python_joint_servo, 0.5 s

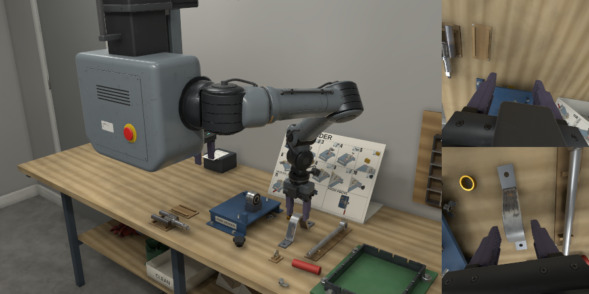R joints 88 27 -123 90 -55 -2 -30, 477 -180 78, 0 0 -100, 5 -100 0, 52. L joints 95 44 -112 105 -71 -1 -120, 462 242 187, 0 0 -100, 100 0 0, 63. Torso joints 569. Base. Camera -702 -908 818, 70 63 -34, 67 -75 -3
right.servo_j([1.530, 0.478, -2.155, 1.578, -0.966, -0.037, -0.519])
right.gripper.move(0.052)
left.servo_j([1.653, 0.768, -1.953, 1.828, -1.240, -0.023, -2.092])
left.gripper.move(0.063)
torso.move(0.569)
base.move(0.000, 0.000, 0.000)

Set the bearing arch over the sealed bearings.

right.servo_j([1.529, 0.477, -2.152, 1.578, -0.969, -0.036, -0.519])
right.gripper.move(0.018)
left.servo_j([1.654, 0.768, -1.953, 1.828, -1.242, -0.022, -2.092])
